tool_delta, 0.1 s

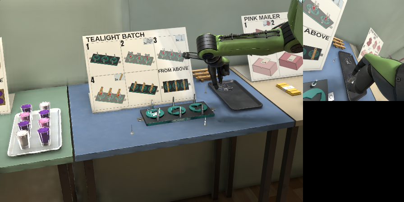R 240 548 1270, 16 99 6, 47 -13 87, 16, tips 15 24 124, 15 66 126, 7 43 69, -10 41 61. Base. Camera 648, -1 44 90, 100 3 0

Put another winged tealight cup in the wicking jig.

R499501500500500500486t500505499i500495499m500500500r500500500 B500500515
